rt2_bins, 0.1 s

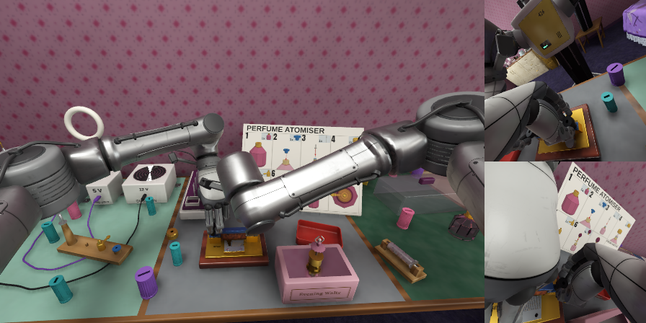R 598 -58 890, 0 0 -100, 86 -52 0, 20, tips 15 32 134, 26 68 135, 7 69 135, -11 43 71. L 599 56 890, 0 0 -100, 95 32 0, 20, tips 15 -32 135, 26 -68 136, 7 -68 136, -11 -44 71. Base. Camera 148 -4 1299, 89 -4 -45, -5 -100 0

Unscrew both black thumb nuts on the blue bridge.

0 128 128 128 128 128 128 241 128 132 127 128 128 128 128 128 127 128 128 128 128 128 128 128 128 128 244 128 125 127 128 129 127 128 129 127 128 128 126 128 128 128
